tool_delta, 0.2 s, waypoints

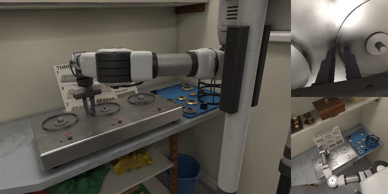R -262 352 806, 1 100 0, 84 -1 54, 17. Base. Camera 1269, -2 35 94, 100 6 0

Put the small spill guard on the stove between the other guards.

R500500494500500500500 B500500500
